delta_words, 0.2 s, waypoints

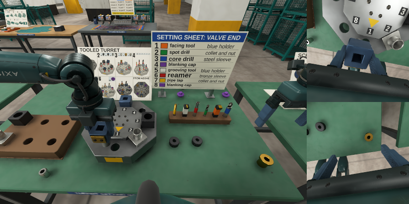R 360 282 248, 0 100 0, 100 0 3, 110. L -163 339 258, -1 100 -1, 100 1 -3, 52. Base. Head -2 40. Camera 506, 0 65 76, 100 0 0

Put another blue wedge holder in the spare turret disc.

R near 1 tipaway 0 L right 25 up 4 near 3 tipaway 0 close 10 B500500500
